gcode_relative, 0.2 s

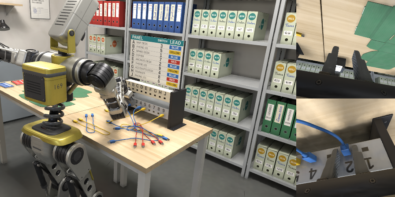R 575 -43 91, 58 -10 -81, 17 98 0, 26. L 379 379 185, 49 -9 -87, 18 98 0, 29. Base. Camera -805 -940 647, 84 46 -30, 50 -86 7

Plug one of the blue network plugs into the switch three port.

T1 G91 G1 X-3.0 Y0.8 Z4.8
